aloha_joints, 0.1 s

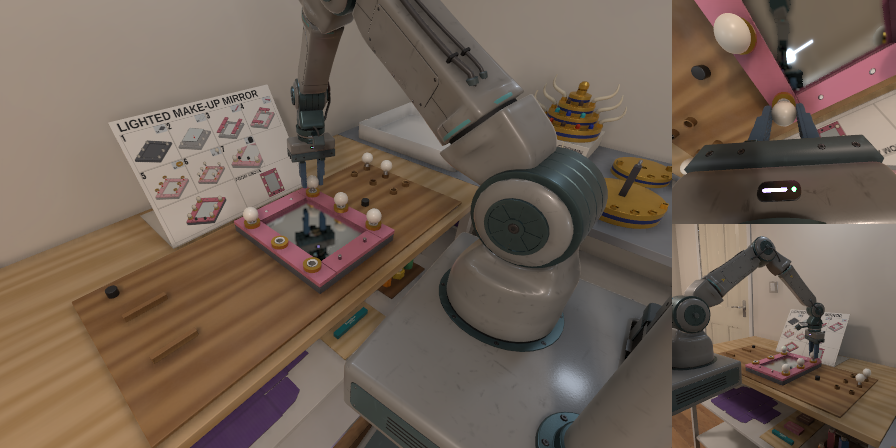R joints 6 49 -19 93 22 42 -6, 590 -178 77, 1 0 -100, 49 87 1, 34. Torso joints 541. Base. Camera 19 410 534, 52 -62 -59, -77 -64 0
[0.097, 0.847, -0.334, 1.624, 0.389, 0.730, -0.101, 0.31, 0.541, 0.000, 0.000, 0.000]

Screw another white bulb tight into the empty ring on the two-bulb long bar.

[0.016, 0.876, -0.453, 1.623, 0.518, 0.754, 0.324, 0.28, 0.541, 0.000, 0.000, 0.000]
